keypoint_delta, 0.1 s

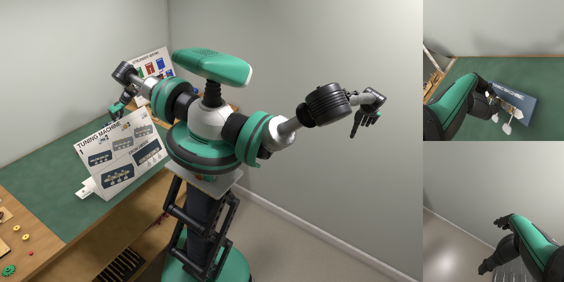R 621 674 956, 0 100 0, 60 0 80, 96, tips 15 -12 123, 21 106 124, 4 106 125, -13 107 122, -28 104 102. L -525 1033 1470, -1 100 0, 96 1 28, 6, tips 16 -32 124, 16 -62 126, 7 -44 64, -10 -41 58, -22 -41 52. Base. Camera 1092, 3 62 78, 100 -5 0

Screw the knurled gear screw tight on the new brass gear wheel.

R500500500 L502501500499501512502501488t500501500i500499500m499500506r500501506l501502503 B500500500
